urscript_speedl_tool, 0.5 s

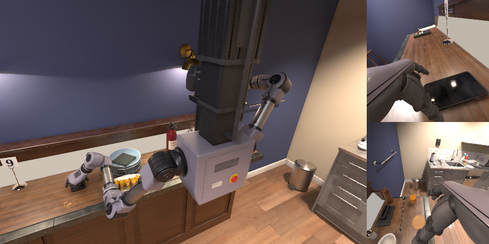R 365 488 1215, -6 89 46, 100 4 6, 96, tips 15 -12 123, 26 105 124, 5 106 125, -16 106 122, -40 102 103. L -597 822 854, -19 94 27, 78 -2 62, 69, tips 15 10 124, 26 -103 125, 5 -43 74, -11 -40 66, -27 -38 59. Base. Camera 864, 2 41 91, 100 -5 0

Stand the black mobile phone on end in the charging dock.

speedl(in_tool([0.000, 0.000, 0.000, 0.00, 0.00, 0.00]), a=5) # right
rq_move(0) # right
set_thumb([0.000, 0.000, 0.000]) # right
set_index([0.000, 0.000, 0.000]) # right
set_middle([0.000, 0.000, 0.000]) # right
set_ring([0.000, 0.000, 0.000]) # right
set_little([0.000, 0.000, 0.000]) # right
speedl(in_tool([-0.003, 0.000, 0.010, 0.00, 0.00, 0.00]), a=5) # left
rq_move(73) # left
set_thumb([0.000, 0.000, 0.000]) # left
set_index([0.000, 0.000, 0.000]) # left
set_middle([0.000, 0.000, 0.000]) # left
set_ring([0.000, 0.000, 0.000]) # left
set_little([0.000, 0.000, 0.000]) # left
set_base([0.000, 0.000, 0.000])
